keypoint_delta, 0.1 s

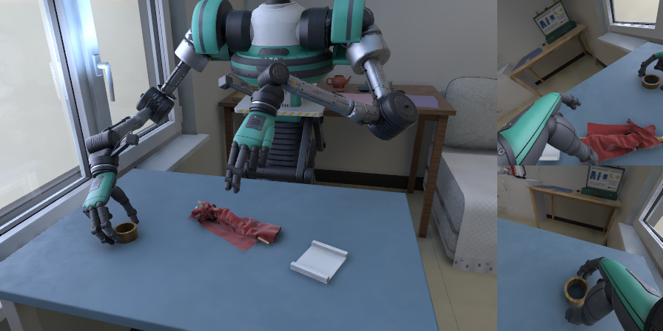R -302 455 727, 44 89 -14, -31 0 -95, 66, tips 15 6 124, 24 87 126, 6 88 125, -10 41 63, -22 40 56. L -26 324 724, -16 99 5, 29 -1 96, 94, tips 15 7 124, 23 -101 125, 6 -101 126, -10 -40 66, -21 -39 60. Base. Camera 478, -1 39 92, 100 3 0

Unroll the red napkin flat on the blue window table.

R500489500501501504498501495t500500500i500500500m500499500r500499502l500499502 L500500500499500496501500504t500500500i500500500m500500500r500499500l500500500 B500500500
